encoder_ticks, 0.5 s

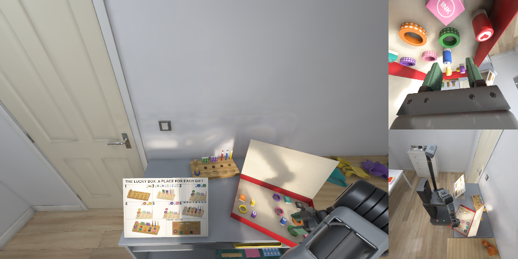R joints 62 48 98 29 56 33, 325 -332 82, 22 45 -87, -90 44 0, 51. Torso joints 578. Base. Camera 29 167 808, 85 1 -53, 1 -100 0
2751,2593,3168,2383,2685,2423,51,578,0,0,2048

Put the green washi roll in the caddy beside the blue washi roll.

2752,2612,3162,2386,2669,2414,51,578,0,0,2048
